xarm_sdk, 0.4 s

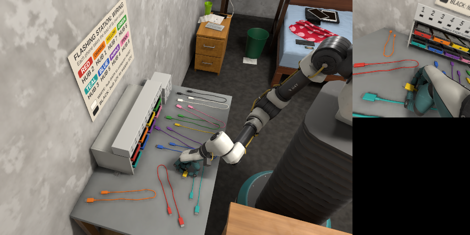R 445 -439 797, 33 10 -94, 27 -96 0, 10, tips 17 29 106, 17 65 108, 6 44 74, -10 41 66, -21 39 59. Base. Camera 873 -148 1768, -51 -40 -76, -62 78 0
arm.set_servo_cartesian([444.6, -438.7, 797.2, -179.8, -20.0, 15.8])
arm.set_gripper_position(89)
arm.move_thumb(17.2, 29.1, 106.3)
arm.move_index(17.5, 64.8, 108.0)
arm.move_middle(6.4, 43.5, 74.2)
arm.move_ring(-10.0, 40.6, 65.7)
arm.move_little(-21.2, 39.3, 59.3)
base.move(0.0, 0.0, 0.0)

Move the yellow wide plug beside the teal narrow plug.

arm.set_servo_cartesian([444.6, -439.1, 793.6, -180.0, -20.1, 15.7])
arm.set_gripper_position(41)
arm.move_thumb(17.5, 34.2, 106.0)
arm.move_index(18.5, 59.5, 107.7)
arm.move_middle(6.4, 43.6, 74.4)
arm.move_ring(-10.0, 40.6, 65.8)
arm.move_little(-20.9, 39.3, 59.4)
